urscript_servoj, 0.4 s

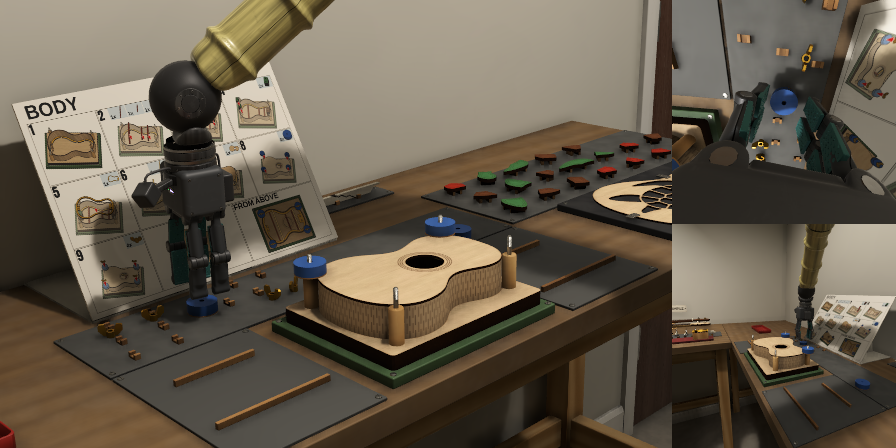R joints 114 8 40 84 -53 -52 -14, 820 20 935, 0 1 -100, 91 -42 0, 48. Torso joints 710. Base. Camera -67 938 1437, 56 -76 -33, -82 -58 -4
servoj([1.9936, 0.1388, 0.6966, 1.4643, -0.9193, -0.9023, -0.2418])
rq_move(146)
set_torso([0.710])
set_base([0.000, 0.000, 0.0000])

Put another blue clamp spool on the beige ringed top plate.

servoj([1.9779, 0.1314, 0.6866, 1.4597, -0.9239, -0.8852, -0.2391])
set_base([0.000, 0.000, -0.0004])
